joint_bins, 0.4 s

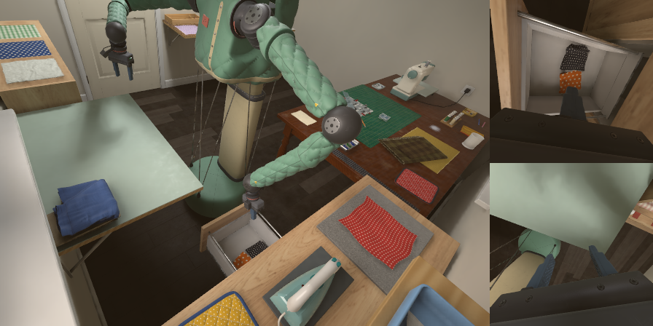R joints 53 64 -72 137 68 -91 35, 494 -252 1011, -1 0 -100, 58 -81 0, 66. L joints 43 79 -120 110 19 -49 -101, 235 621 630, 0 32 -95, -1 95 32, 0. Torso joints 835. Base. Camera 837 1038 1663, -53 -50 -69, -78 61 16

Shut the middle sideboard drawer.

128 128 128 128 128 128 128 152 127 112 133 143 127 76 141 0 128 128 128 128
